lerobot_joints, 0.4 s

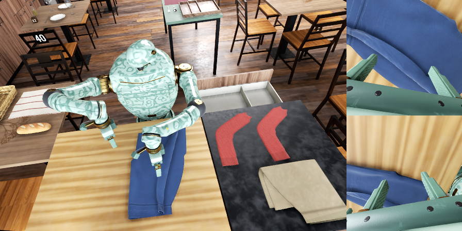R joints 139 37 -99 100 -104 118 -91, 524 -164 982, -1 0 -100, -92 -40 1, 70. L joints 111 9 -74 64 129 -125 21, 639 33 906, 4 -7 -100, -98 -21 -2, 110. Torso joints 147. Base. Camera 1152 144 1780, -68 0 -74, 10 99 -9
{"right_j1.pos": 138.5, "right_j2.pos": 36.7, "right_j3.pos": -98.6, "right_j4.pos": 99.9, "right_j5.pos": -104.4, "right_j6.pos": 117.5, "right_j7.pos": -90.7, "right_grip.pos": 64, "left_j1.pos": 110.6, "left_j2.pos": 8.6, "left_j3.pos": -74.1, "left_j4.pos": 64.1, "left_j5.pos": 129.2, "left_j6.pos": -125.3, "left_j7.pos": 21.2, "left_grip.pos": 100, "t1.pos": 147.4, "forward.pos": 0.0, "left.pos": 0.0, "turn_left.pos": 0.0}

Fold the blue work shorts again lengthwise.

{"right_j1.pos": 137.1, "right_j2.pos": 38.2, "right_j3.pos": -100.4, "right_j4.pos": 95.2, "right_j5.pos": -106.6, "right_j6.pos": 117.2, "right_j7.pos": -84.6, "right_grip.pos": 63, "left_j1.pos": 106.2, "left_j2.pos": 8.6, "left_j3.pos": -74.4, "left_j4.pos": 70.2, "left_j5.pos": 127.3, "left_j6.pos": -126.7, "left_j7.pos": 12.9, "left_grip.pos": 100, "t1.pos": 147.4, "forward.pos": 0.0, "left.pos": 0.1, "turn_left.pos": 0.0}
